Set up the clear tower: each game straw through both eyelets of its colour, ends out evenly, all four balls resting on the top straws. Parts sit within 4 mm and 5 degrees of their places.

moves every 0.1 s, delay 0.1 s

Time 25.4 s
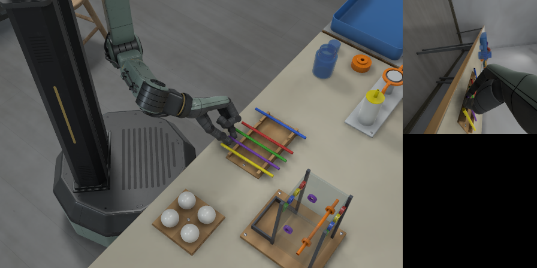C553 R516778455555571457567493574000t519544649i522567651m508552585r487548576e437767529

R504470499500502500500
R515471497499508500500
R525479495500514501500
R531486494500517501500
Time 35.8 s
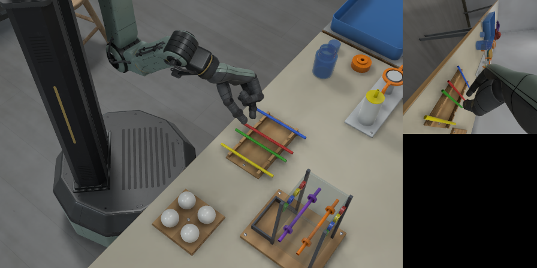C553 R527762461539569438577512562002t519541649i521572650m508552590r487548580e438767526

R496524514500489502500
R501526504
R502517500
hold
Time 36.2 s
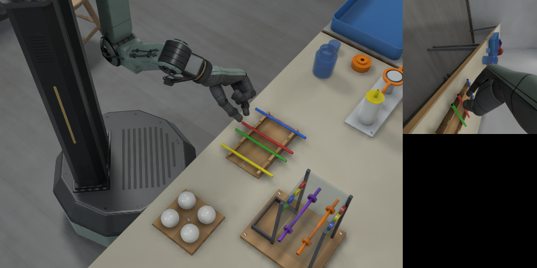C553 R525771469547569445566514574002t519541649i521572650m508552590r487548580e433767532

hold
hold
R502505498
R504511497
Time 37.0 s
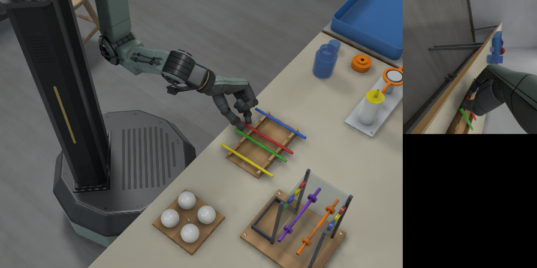C553 R526778467546570445566514574002t519541649i521572650m508552590r487548580e433767533

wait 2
Rt500504500i500497500
Rt500505500i500496500
Rt500505500i500496500
Rt500505500i500495500
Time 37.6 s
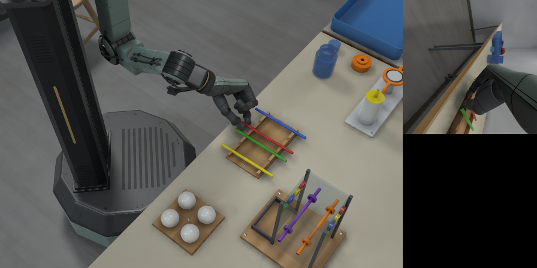C553 R526778467546570445566514574000t519544649i521569650m508552590r487548580e432767533

Rt500503499i500497499m500500499r500500499
Rt501502499m500500497r500500498
Rr500500497
Rm500500497r500501497
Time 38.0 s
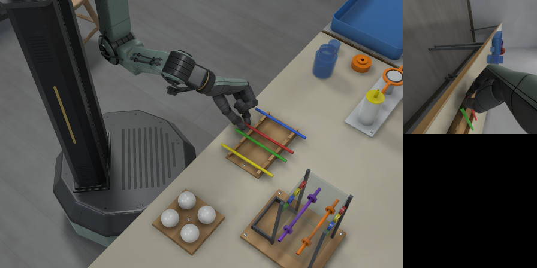C553 R526778467546569445566514574000t519545649i522568650m508552588r487548579e432767533

hold
hold
R500485499501500500500
R499471497502500499500
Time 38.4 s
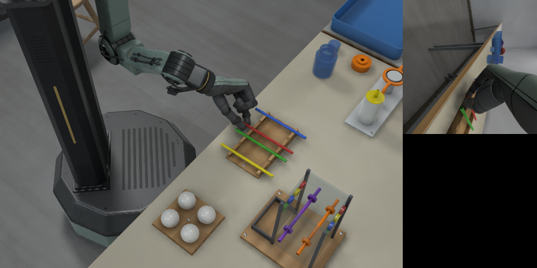C553 R526778467546570445566514574000t520545649i522568650m508553586r487549576e433767532

R495465488505500496500
R491465478508500493500
R488469470511500491500
R487474465512500489500
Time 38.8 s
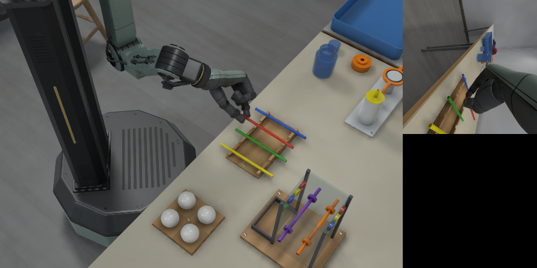C553 R524762461552570452567502575000t520545649i522568650m508553586r487549576e441767521

R486475463513500488500
R485476464513501489500
R486476465513501489500
R487476465513501489500
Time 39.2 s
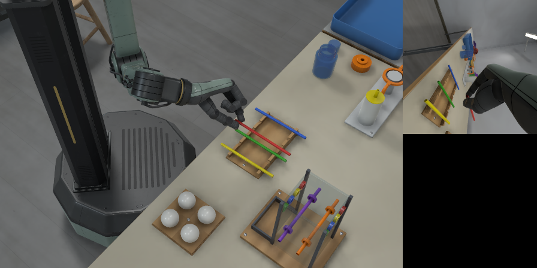C553 R519752448563569464565478573000t520545649i522568650m508553586r487549576e444766509

R487477464512501489500
R490480464511500490500
R501489470508500493500
R510497478504501496500
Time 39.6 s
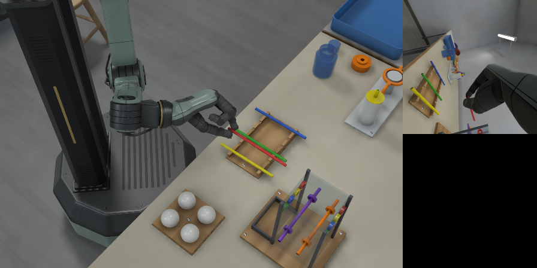C553 R514742432574563477559454566000t520545649i522568650m508553586r487549576e443762494

R509501489
R504501498
hold
hold
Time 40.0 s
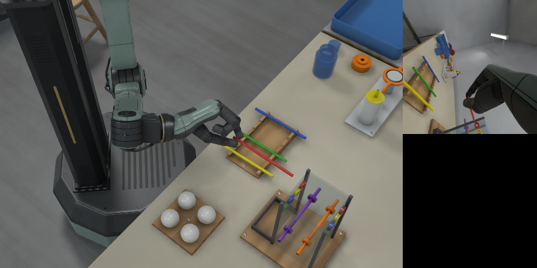C553 R517741426576561479558450564000t520545649i522568650m508553586r487549576e444760489

R501500495
R502499491500499499500
R503499490499499499500
R503500490
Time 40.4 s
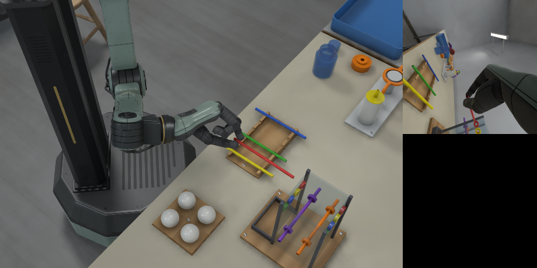C553 R517741424577561479557449564000t520545649i522568650m508553586r487549576e445759487

R505500491
R507499493
R507499494
R506500495
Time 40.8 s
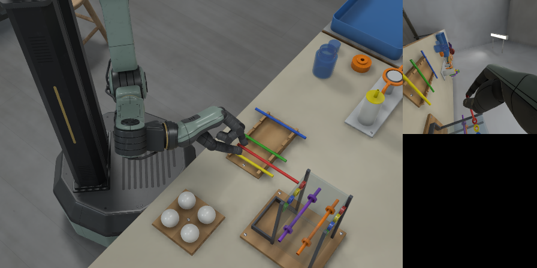C553 R520741420577560479557450565000t520545649i522568650m508553586r487549576e446757483

R504500497
hold
hold
Rt499502499m500500499r500500499
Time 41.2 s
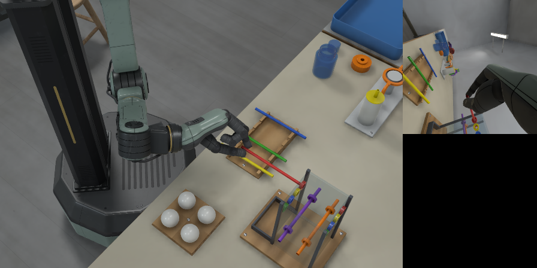C553 R521741419577561479557450565000t520545649i522568650m508553586r487549576e447757483

R501500499
R509500493
R518500486
R525500480
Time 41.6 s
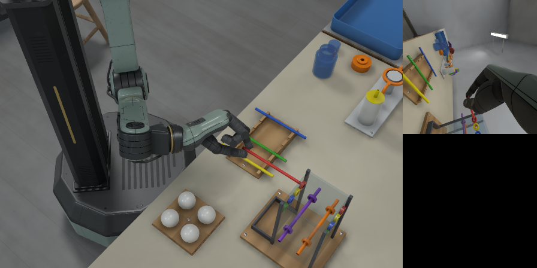C553 R524741417577560479557450565000t519545648i522568650m508553585r487549575e448755480

R528500476
R527500477
R525500480
R519500485
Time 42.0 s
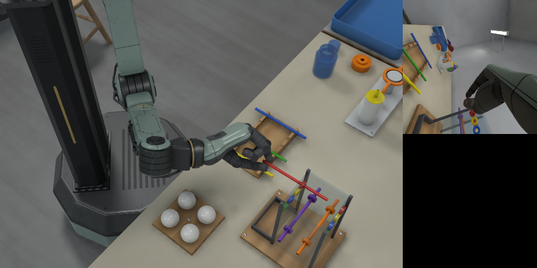C553 R536741407577561479557450565000t519545648i522568650m508553585r487549575e455749471

R512499491
R505499495
hold
hold
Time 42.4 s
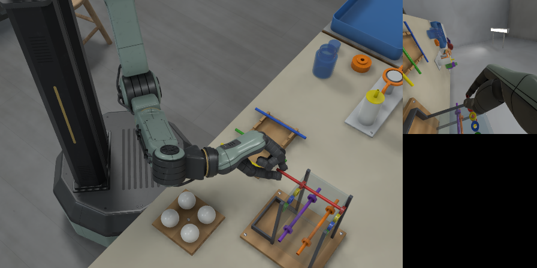C553 R541741403577561479557450565000t519545648i522568650m508553585r487549575e456747468

hold
R507500495
R514500490
R516500488500501500500
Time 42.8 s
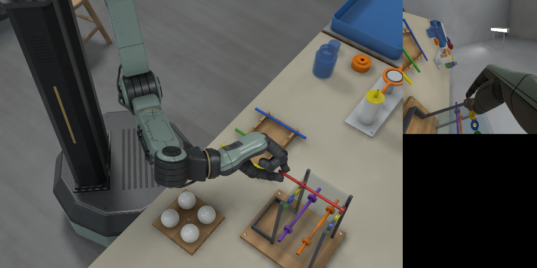C553 R543741401577560479557450565000t519545648i522568650m508553585r487549575e457747468

R513501490
R507499495500501500500t501502500
R501499499
hold
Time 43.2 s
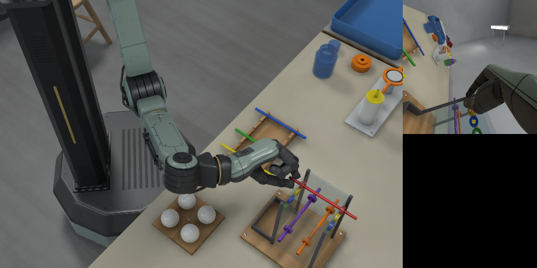C553 R547741398577561478558450564000t519545649i522568650m508553585r487549575e460743465

R500500500
hold
Rt500501500i500499500
Rt500499500i500501500
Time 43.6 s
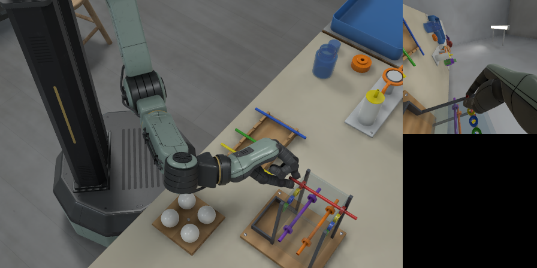C553 R547741398577561478558450564000t519545649i522568650m508553585r487549575e460743465

hold
Rt500499500i500501500
Rt500499500i500502500
Rt500497500i499503500
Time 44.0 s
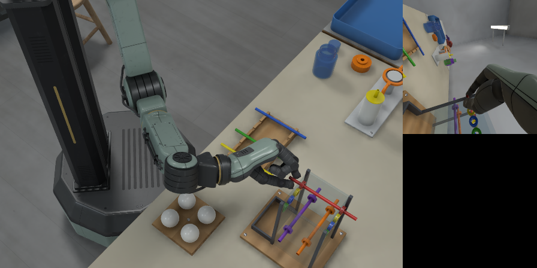C553 R547741398577560478558450564000t519543649i522570650m508553585r487549575e460743465

hold
Ri500501500m500500502r500499502
Rm500500503r500499503
Rr500499504
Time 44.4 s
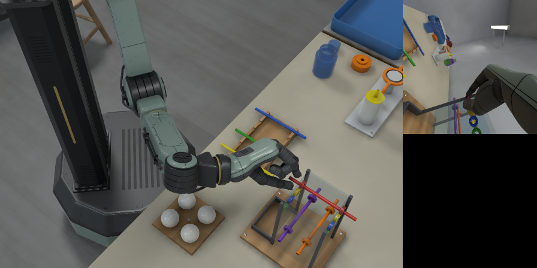C553 R547741398577560478558450564002t519541649i521572650m508553586r487549576e460743465

Rm500500503
hold
hold
R489500509
R477501520
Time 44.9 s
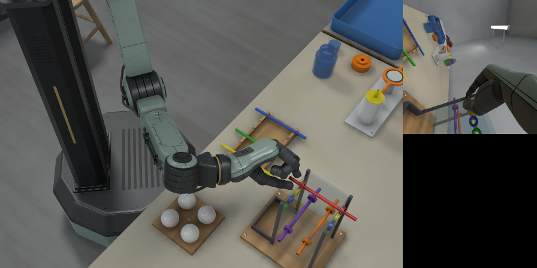C553 R546741399576561478558450564002t519541649i521572650m508552589r487548579e459745466

R471504528498500502500
R471507533496499503500
R473513536495499505500
R474517538494499507500
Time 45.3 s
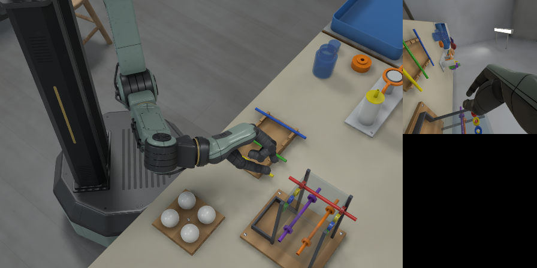C553 R533744413574563475560456567002t519541649i521572650m508552589r487548579e452754479

R475518539493499507500
R475518540493499507500
R476518540493499507500
R476518539493499508500
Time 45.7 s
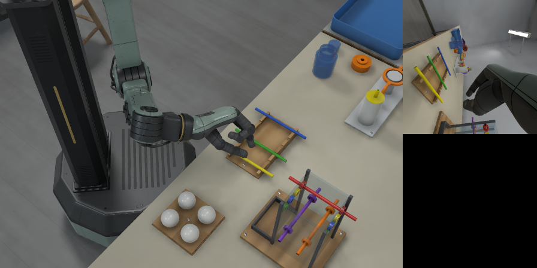C553 R523752428568566469564469570002t519541649i521572650m508552589r487548579e448761491

R475518539493498508500
R476520538493498507500
R480525533494499507500
R486530526495499506500
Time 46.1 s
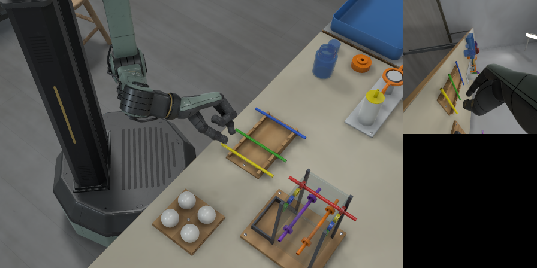C553 R512760445561569462565484574002t519541649i521572650m508552589r487548579e442766510

R494530514
R500526504
R501515499500500501500
R501504499
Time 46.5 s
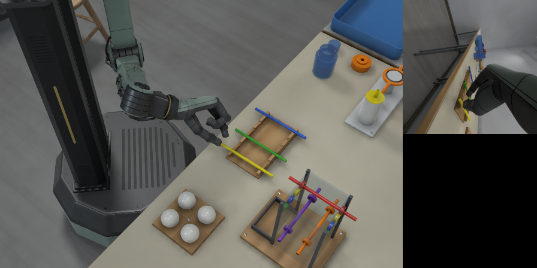C553 R509773449558570459565489575002t519541649i521572650m508552589r487548579e439767523

hold
hold
R502506499
R504512498
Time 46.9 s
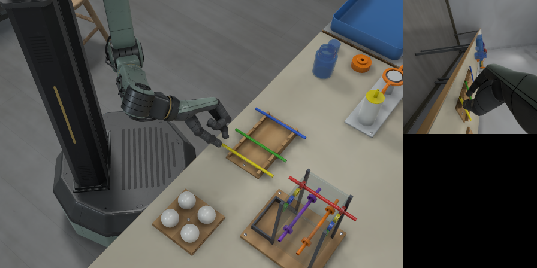C553 R510774449558571459565489575002t519541649i521572650m508552589r487548579e439767523

R504513498
R503511498
R501507499
R500502500
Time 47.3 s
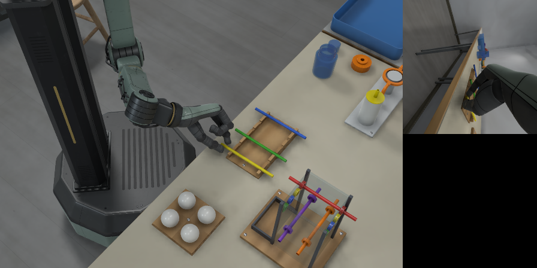C553 R511778449558571460565489575002t519541649i521572650m508552589r487548579e439767523

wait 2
Rt500504500i500497500
Rt500506500i500496500
Ri500496500
hold
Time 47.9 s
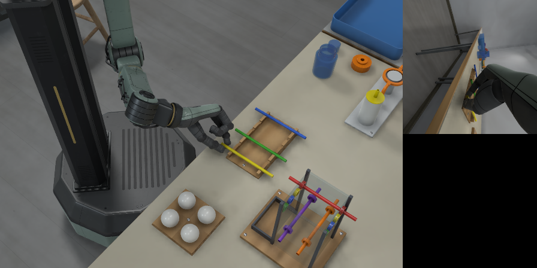C553 R511778449558571459565489575000t519544649i521569650m508552589r487548579e439767524

Rt501503499m500500499r500501499
Rm500500497r500501498
Rt501504499i501495499r500501497
Rm500500497
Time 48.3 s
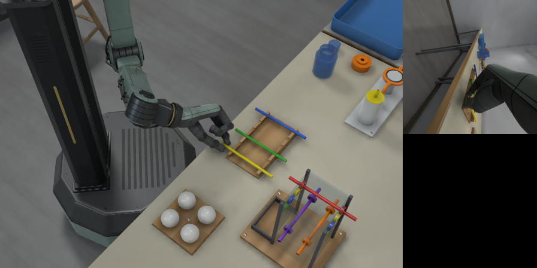C553 R511778449558571459565489575000t519546649i521569651m508553587r487549578e439767524

hold
hold
R500485499
R499469497501500499500
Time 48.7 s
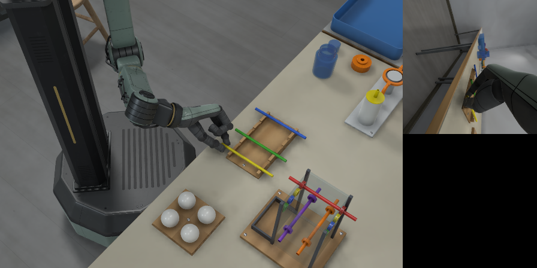C553 R511778449558571459565489575000t519545649i522568651m508553585r487549576e439767524

R498461489504501496500
R497458479507501493500
R495459471510500491500
R494461466513500489500
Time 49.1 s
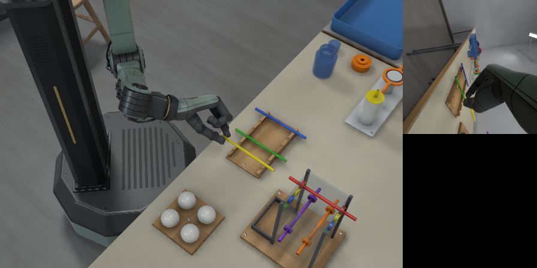C553 R510760442563569464565479573000t519545649i522568651m508553585r487549576e442765508

R494461464513501488500
R495464466512501489500
R500475471509501491500
R505487477506501494500
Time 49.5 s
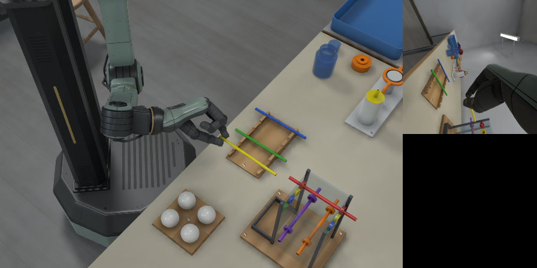C553 R508743428574563477560455566000t519545649i522568651m508553585r487549576e442760490

R505495487
hold
hold
R500500501
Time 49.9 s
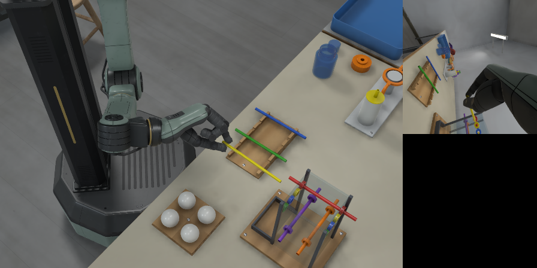C553 R510741423576562479559450564000t519545649i522568651m508553585r487549576e442759487

R501500499500500499500
R504500494500499499500
R507500489500498500500
R509500487499498500500
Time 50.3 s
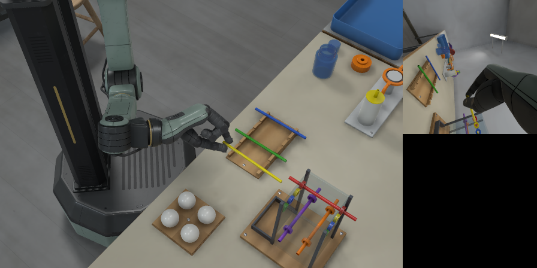C553 R511741421577561479557450565000t519545649i522568651m508553585r487549576e443758484

R509499487
R508499490500499500500
R508499493
R508500495
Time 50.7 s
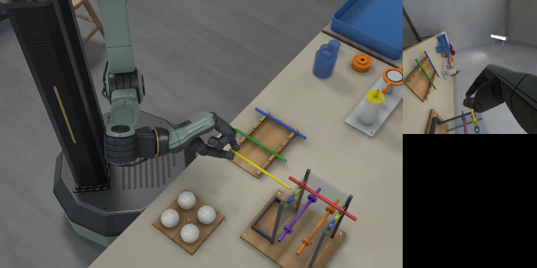C553 R514741417577561481556450566000t519545649i522568651m508553585r487549576e444756480

R506500495
R503500497
R501500499
hold
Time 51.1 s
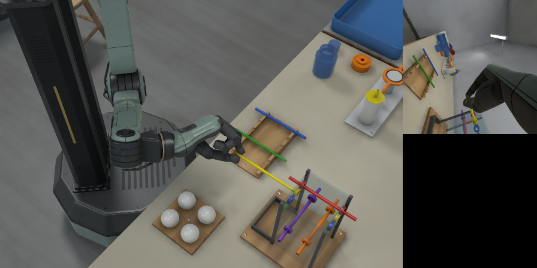C553 R517741414577561481556450566000t519545649i522568651m508553585r487549576e446755478

hold
R509500493
R519500485
R526500479
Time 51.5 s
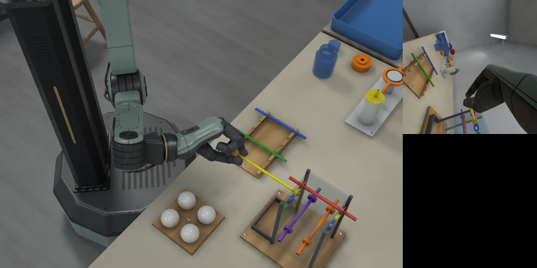C553 R521741411577561481556450566000t519545649i522568651m508553585r487549576e448753475

R528500477
R527500478
R525499480
R519499484
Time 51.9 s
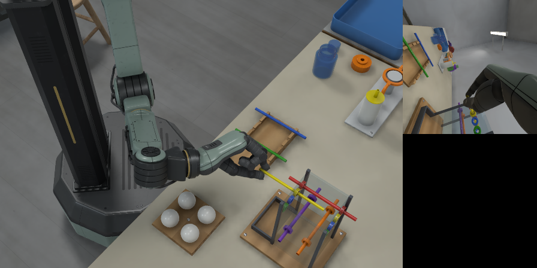C553 R533741401577561481556450566000t519545649i522568651m508553585r487549576e454746467

R512499490
R506500495
hold
hold
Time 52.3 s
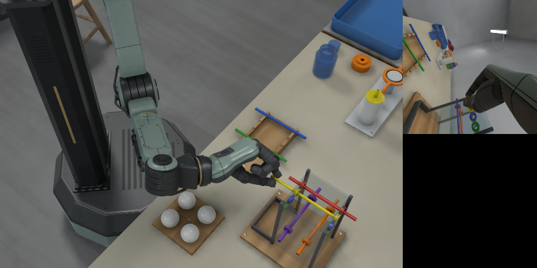C553 R537741399577561481556450566000t519545649i522568651m508553585r487549576e455744464

hold
R506500495
R513499489
R515499488
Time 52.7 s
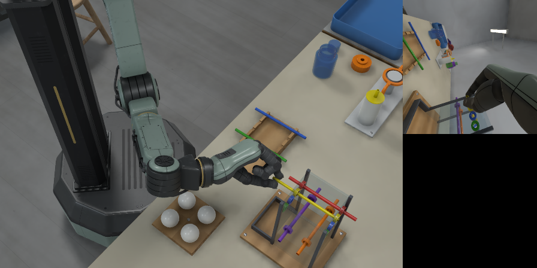C553 R540741396577561481556450566000t519545649i522568651m508553585r487549576e457742462

R513500490
R508500494
hold
hold
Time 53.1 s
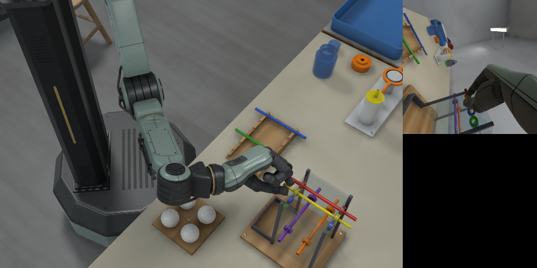C553 R544741393577561481556450566000t519545649i522568651m508553585r487549576e459739460

hold
Rt500503499i500498499r500500499
Rt500501500i500499500
Rt500499500i500501500r500500501
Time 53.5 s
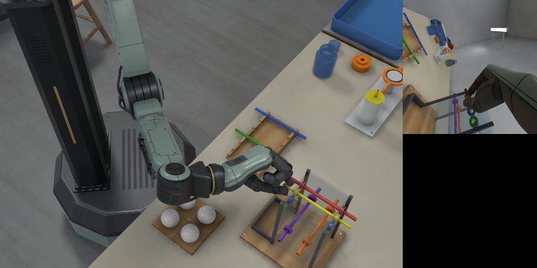C553 R543741393577561481556450566000t519545649i522568651m508553585r487549575e459740460

Rr500500501
Rt500499500i500501500
Rt500499500i500501500
Rt500497500i499503500
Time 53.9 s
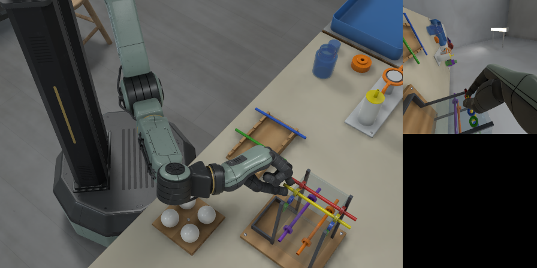C553 R543741393577561481556450566000t519544649i522569651m508553585r487549576e459740460

Rt500496500i499504500
Ri500503500m500500501r500500501
Ri500501500m500500502r500500502
Rm500500502
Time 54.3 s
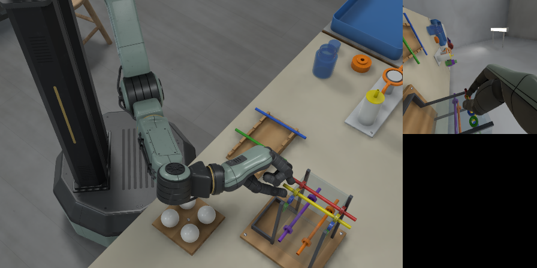C553 R543741393577561481556450566003t519540649i521572651m508553586r487549577e459740460

hold
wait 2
R488500510
R478501521
R477503532499500501500
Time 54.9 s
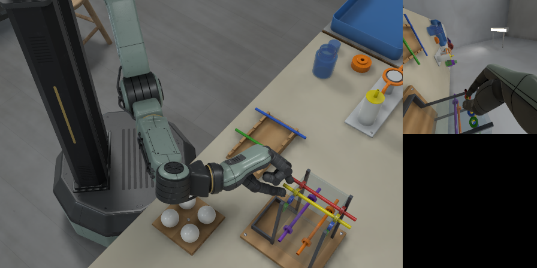C553 R540741396577561481556450566003t519540649i521572651m508553587r487549578e456744464

R483505541497500503500m500500501r500499501
R491510547496500504500m500500502
R498512549495500504500
R501512550495500505500
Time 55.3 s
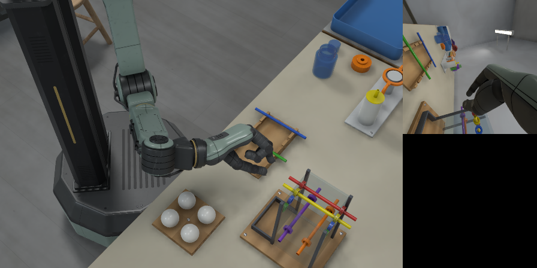C553 R533744412574563477559455567003t519540649i521572651m508552588r487548579e453753476

R500513550495499505500t500500499
R500513550495499505500
R500513550496500505500
R501512549496500504500
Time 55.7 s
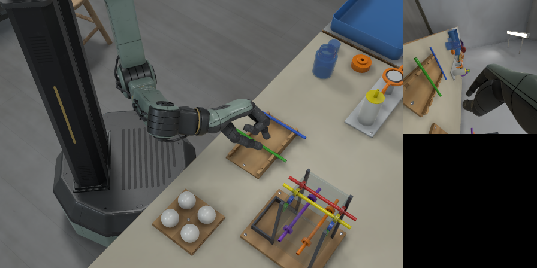C553 R533750434569566471562466571003t519540649i521572651m508553589r487548579e450761495

R501512549495500504500
R500513550495500505500
R500513550495499505500
R500512549495499505500
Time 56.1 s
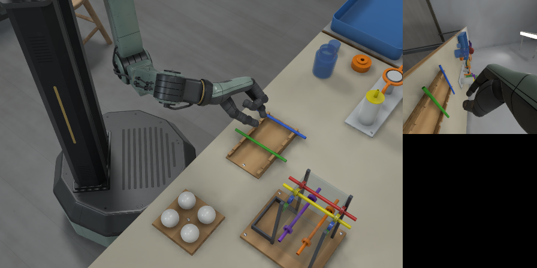C553 R533756456564569465565476572003t519540648i521572651m508553589r487548579e445766514

R500514548495500504500
R502520543496500504500
R503526535497500503500
R504527519498499502500
